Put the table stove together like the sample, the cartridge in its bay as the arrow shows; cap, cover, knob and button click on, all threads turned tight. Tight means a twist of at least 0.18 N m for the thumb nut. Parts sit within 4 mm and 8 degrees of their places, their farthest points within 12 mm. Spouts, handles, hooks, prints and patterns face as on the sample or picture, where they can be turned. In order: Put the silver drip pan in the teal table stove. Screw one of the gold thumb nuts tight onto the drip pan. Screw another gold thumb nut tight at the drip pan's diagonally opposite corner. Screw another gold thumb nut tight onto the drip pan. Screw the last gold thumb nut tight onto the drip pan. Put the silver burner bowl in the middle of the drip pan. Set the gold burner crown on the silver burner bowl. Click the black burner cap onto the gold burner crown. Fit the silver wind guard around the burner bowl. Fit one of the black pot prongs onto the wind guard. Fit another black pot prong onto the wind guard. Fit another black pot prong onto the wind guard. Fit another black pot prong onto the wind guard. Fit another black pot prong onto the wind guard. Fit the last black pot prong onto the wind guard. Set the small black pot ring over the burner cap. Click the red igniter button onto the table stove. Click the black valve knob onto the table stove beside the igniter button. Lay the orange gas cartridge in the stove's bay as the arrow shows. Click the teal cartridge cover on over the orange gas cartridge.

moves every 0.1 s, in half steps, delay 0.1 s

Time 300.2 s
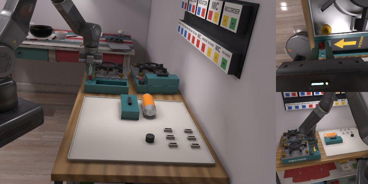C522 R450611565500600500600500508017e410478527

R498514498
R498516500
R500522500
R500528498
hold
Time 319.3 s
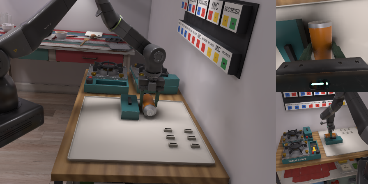C522 R523618516500600500600500508055e455497505

R485440515500514498500
R470432528500528500500
R451436549500548500500
R435446568500564500500
R429460577500572500500
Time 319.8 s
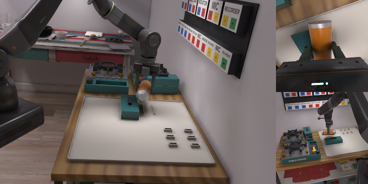C522 R514603527501600500596499474055e443487507

R424470579502576502500
R422480579502578502500
R422488579500580500500
R424496581500580500500
R424502579502578500500
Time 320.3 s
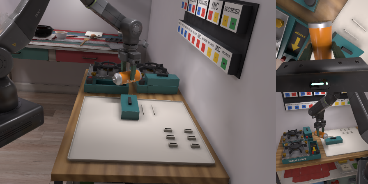C522 R493599548500600499555499416055e429481516

R429512571502572500500
R438520562500562500500
R459526543500542500500
R476526522502524500500
R489516507502512502500
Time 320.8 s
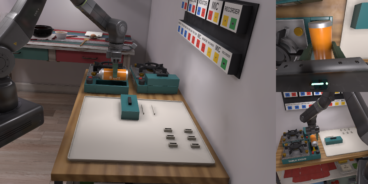C522 R480604562500600500510500401055e424483524

hold
R500498500500500500500
hold
hold
R498506498
R500516498
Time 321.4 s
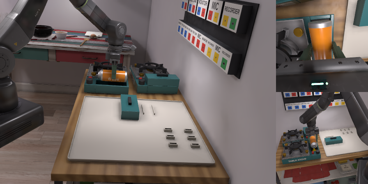C522 R480605563500600500508500400055e424483524

R500524498
R500524500
R498524500
R498522500
R498512498
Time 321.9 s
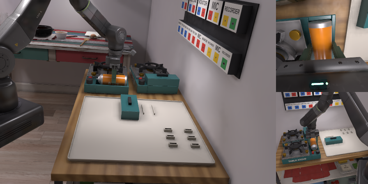C522 R480612563500600500508500400055e427487527

R498502498
hold
hold
R498500500500500500510
hold
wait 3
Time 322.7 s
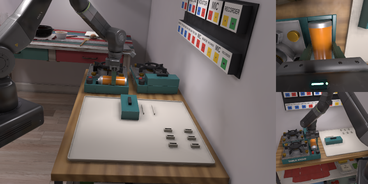C522 R480613563500600500508500400061e427487528

R498500498
hold
hold
hold
R498478500
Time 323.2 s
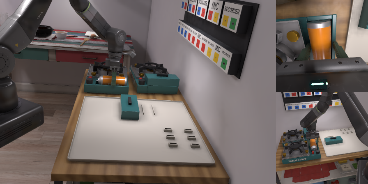C522 R480614563500600500508500400065e427487528

R498458498500498500463
R503448490500490498500
R507452478500480498500
R517460455500462500500
R527470432500442500500
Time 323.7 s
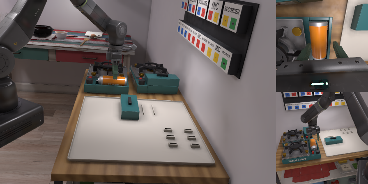C522 R482602558500600500524500403044e424481521

R534480416500428500500
R536488410500422500500
R536494408498418500500
R536500406498418500500
R536506406500418500500
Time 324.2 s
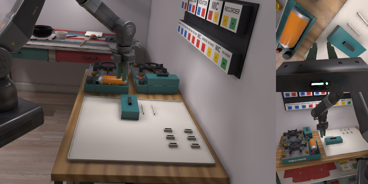C522 R492600534500600500582500443028e429478509

R536510408500418498500
R534514416498424498500
R527518428498434500500
R519522449500452500500
R510520469500472498500
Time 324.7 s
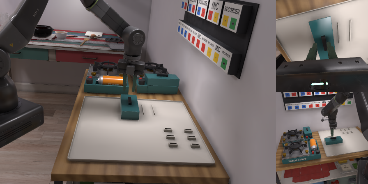C522 R501605514499600500600501502028e437480501

R503512486498488498500
hold
R498500500500500500500
hold
hold
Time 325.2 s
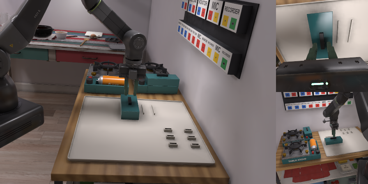C522 R502606512500600500600500508028e438481501

R498516500
R498532500
R498538500
R498534500
R498520500
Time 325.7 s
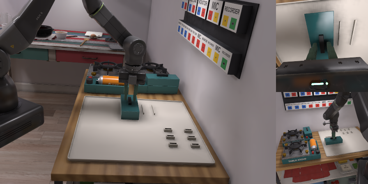C522 R502614512500600500600500508028e443485503

hold
hold
R498498498500500500472
hold
hold
hold
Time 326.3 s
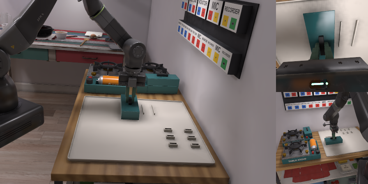C522 R502615512500600500600500508013e443485503

R496498500
hold
hold
hold
R498480500500502500500
R496458506500506500500
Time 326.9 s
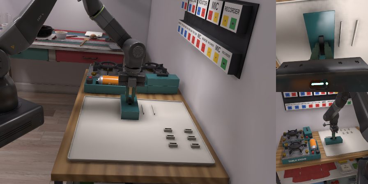C522 R502614512500600500600500507013e442485502

R489436519500516498500
R482424535500530500500
R472426554500550500500
R465436570500564500500
R460450582500572500500
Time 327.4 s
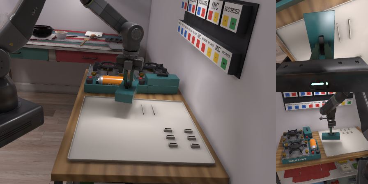C522 R496596524500600500596500472013e430476503

R458462583502574500500
R458472583502576500500
R458478583502578500500
R458486585500578500500
R458494583500576500500
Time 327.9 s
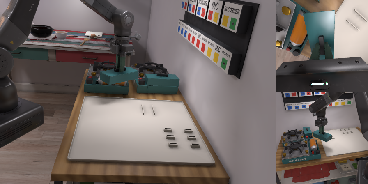C522 R486589546500600500554499416013e421475511

R461502576502570500500
R468508564502560500500
R477514545502542500500
R486516525500526500500
R493510510
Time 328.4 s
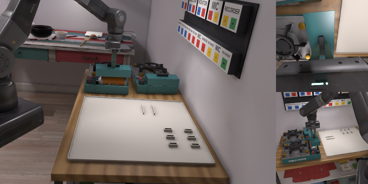C522 R478592561500600500510500400013e418477518

R496502502
R498498498502500500500
hold
hold
hold
